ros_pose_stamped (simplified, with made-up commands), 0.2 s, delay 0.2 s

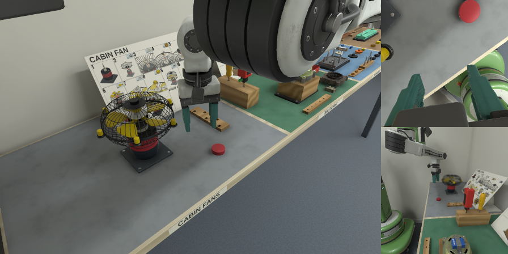R 575 -110 164, 0 1 -100, -50 -87 0, 58. Base. Camera 175 215 531, 65 -48 -59, -63 -78 -7
pose: {position: {x: 0.5750, y: -0.1100, z: 0.1641}, orientation: {x: -0.966, y: 0.258, z: 0.002, w: 0.002}}
gripper: {position: 0.0582}
base: {forward: 0.0000, left: 0.0000, turn_left: 0.000}

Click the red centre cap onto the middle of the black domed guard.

pose: {position: {x: 0.5965, y: -0.1889, z: 0.0939}, orientation: {x: -0.967, y: 0.254, z: -0.001, w: 0.000}}
base: {forward: -0.0001, left: 0.0000, turn_left: 0.000}
